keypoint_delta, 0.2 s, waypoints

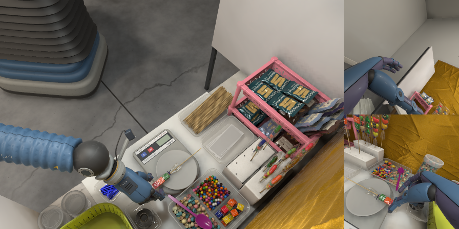R -42 784 227, 34 90 28, 64 0 -77, 27, tips 16 11 144, 15 70 142, 6 36 80, -8 31 71. L -96 621 1004, 50 -17 -85, -80 29 -52, 116, tips 15 27 139, 23 -111 142, 6 -111 142, -11 -111 137. Camera 866, 1 86 51, 100 -1 0

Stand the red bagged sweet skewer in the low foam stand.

R502518506503501496497500503t499502500i500500500m501499500r500500499 L500500500500499500500499500
